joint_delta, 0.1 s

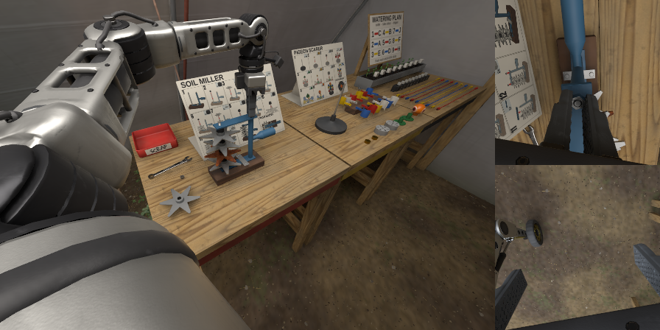R joints 105 15 72 110 71 97 52, 160 -553 1091, 0 0 -100, 0 -100 0, 110. L joints 106 56 -105 69 -81 92 -21, 511 418 1022, 0 0 -100, -55 -84 0, 12. Torso joints 420. Base. Head 42 43. Camera 101 56 1299, 54 50 -68, 68 -74 0

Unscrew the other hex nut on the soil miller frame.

R500499500500500500501500 L499503502504497495784488 B500500500 E500500
